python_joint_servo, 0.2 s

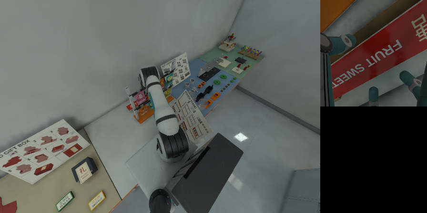R joints 24 71 65 1 44 -22, 668 -269 60, 2 0 -100, 100 -5 2, 91, tips 0 -54 146, 113 -36 129, 31 43 146, -32 44 147, -112 -36 130. Torso joints 804. Base. Camera -4 136 959, 42 -39 -82, -68 -73 0
arm.servo_j([0.420, 1.231, 1.126, 0.011, 0.768, -0.380])
arm.gripper.move(0.091)
arm.move_thumb(0.000, -0.054, 0.146)
arm.move_index(0.113, -0.036, 0.129)
arm.move_middle(0.031, 0.043, 0.146)
arm.move_ring(-0.032, 0.044, 0.147)
arm.move_little(-0.112, -0.036, 0.130)
torso.move(0.804)
base.move(0.000, 0.000, 0.000)

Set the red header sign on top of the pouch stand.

arm.servo_j([0.420, 1.264, 1.101, 0.011, 0.758, -0.381])
arm.gripper.move(0.092)
arm.move_ring(-0.031, 0.043, 0.147)
arm.move_little(-0.113, -0.036, 0.129)
